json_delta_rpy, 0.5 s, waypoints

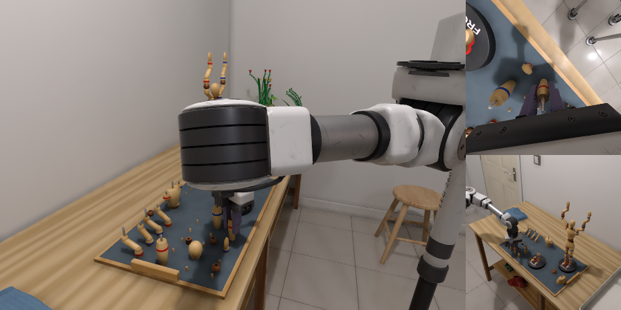R 600 -79 59, -1 -2 -100, -87 50 0, 21. Base. Camera 395 523 486, 30 -89 -34, -94 -33 1

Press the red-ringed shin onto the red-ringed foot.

{"arm": {"position": {"x": 20.2, "y": -56.4, "z": 58.8}, "rotation": {"roll": 0.0, "pitch": 0.0, "yaw": -0.5}, "grip": 0.00}, "base": {"forward": -0.3, "left": 0.0, "turn_left": 0.0}}
